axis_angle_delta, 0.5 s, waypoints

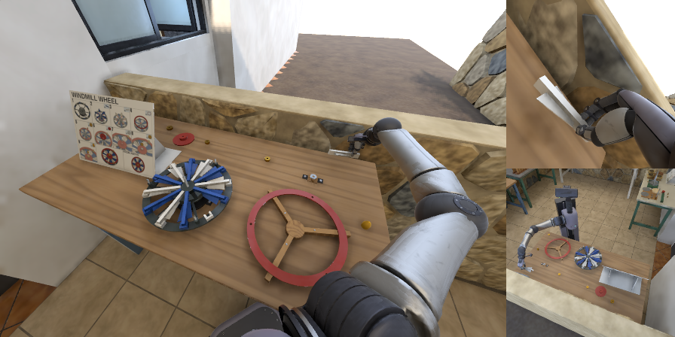R 434 -652 75, 0 0 -100, 79 -62 0, 5, tips 13 29 104, 20 47 105, 6 47 105, -9 34 51. Base. Head -26 46. Camera 123 -38 539, 63 -30 -72, -43 -90 0

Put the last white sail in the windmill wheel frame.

position: 1.0 10.1 5.2; rotation: 0.01 0.01 1.00 22.2; gripper: 0.0; thumb: 0.1 1.4 -0.5; index: -0.1 -0.6 -0.2; middle: -0.1 -0.8 -0.4; ring: 0.0 0.1 -0.2
base: 0.0 0.0 0.0
head: 0.1 0.0
